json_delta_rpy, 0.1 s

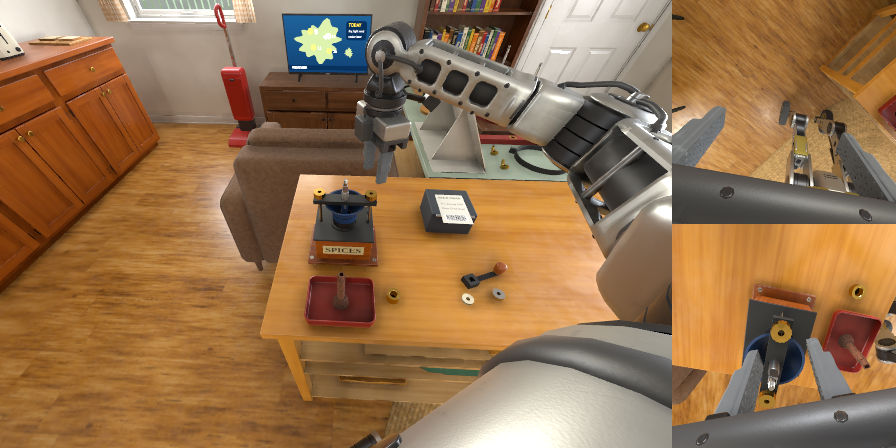R 476 -308 247, 1 0 -100, -100 8 0, 44. L 417 288 426, 0 0 -100, 0 -100 0, 110. Base. Head -27 46. Camera 112 -36 547, 62 -31 -72, -45 -89 0

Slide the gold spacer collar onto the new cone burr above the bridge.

{"right": {"position": {"x": -19.0, "y": 2.6, "z": 5.3}, "rotation": {"roll": 0.0, "pitch": 0.0, "yaw": 10.3}}}
